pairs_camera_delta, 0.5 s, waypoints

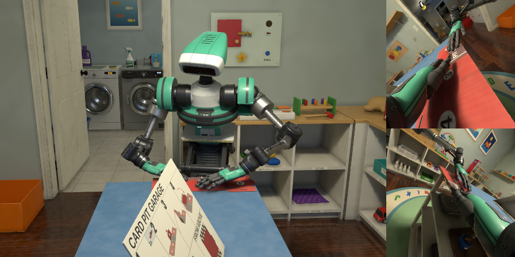R -106 248 1597, 36 92 16, 83 -24 -50, 28, tips 55 104 74, 26 141 100, 5 153 102, -18 145 97, -39 122 87. L 110 263 1504, -28 94 21, 95 23 21, 31, tips 55 -104 75, 27 -145 95, 4 -154 101, -18 -145 97, -39 -121 88. Camera 1366, 0 -97 -26

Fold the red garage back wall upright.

R: position x=-1 y=+8 z=+4 rotation rx=+1.8 ry=-0.8 rz=+1.6 grip=-2 thumb thumb_x=+0 thumb_y=+1 thumb_z=+0 index index_x=+1 index_y=+2 index_z=-5 middle middle_x=-1 middle_y=-7 middle_z=+7 ring ring_x=+0 ring_y=-5 ring_z=+5 little little_x=+0 little_y=+1 little_z=-2 | L: position x=+2 y=-11 z=-12 rotation rx=+0.3 ry=+1.2 rz=-1.4 grip=-7 thumb thumb_x=+0 thumb_y=+0 thumb_z=+0 index index_x=+1 index_y=+7 index_z=+8 middle middle_x=+4 middle_y=+7 middle_z=+7 ring ring_x=+0 ring_y=+0 ring_z=+0 little little_x=+0 little_y=-2 little_z=-4
